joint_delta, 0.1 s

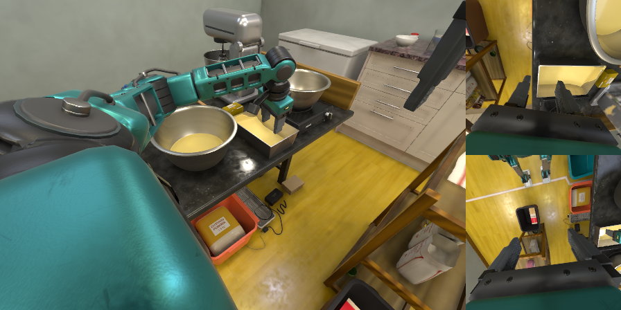R joints 127 8 -89 87 -53 97 -98, 345 40 460, 0 0 -100, 0 100 0, 94. L joints 56 60 -51 93 59 -91 19, 516 403 194, 24 16 -96, 8 98 19, 50. Torso joints 266. Camera 91 65 545, 45 58 -68, 79 -62 0

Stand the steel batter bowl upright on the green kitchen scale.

R500500500501499500500500 L463603510627540507473506
